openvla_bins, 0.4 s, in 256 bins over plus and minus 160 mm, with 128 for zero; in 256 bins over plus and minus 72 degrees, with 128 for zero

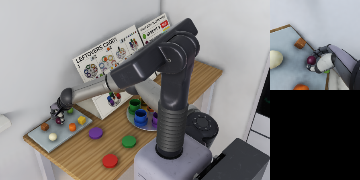R -333 130 1335, 0 79 61, -73 -42 55, 28, tips 13 18 104, 20 59 105, 5 58 105, -8 34 56. Base. Camera 950, 0 -79 -61

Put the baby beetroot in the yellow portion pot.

129 123 124 128 128 128 33 130 144 123 127 121 126 128 120 125 128 128 125 128 128 128
